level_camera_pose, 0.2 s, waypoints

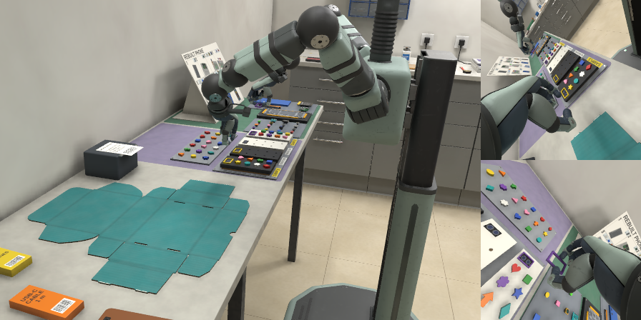R 85 442 1690, 0 100 0, -96 0 29, 10, tips 14 23 90, 15 55 91, 5 38 54, -9 35 49. L -14 439 1262, 0 100 0, -28 0 -96, 17, tips 14 -19 91, 14 -60 92, 6 -37 62, -9 -34 56. Base. Camera 557, 1 36 93, 100 -4 0
R521611673500600500404500529010t500500500i500500500m500500500r500500500 L497610565500600500472500404017t500500500i500500500m500500500r500500500 B500500500

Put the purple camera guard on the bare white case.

R519612673500600499404500529000t500502499i501496498 L495611566501600500472500404017 B503500500
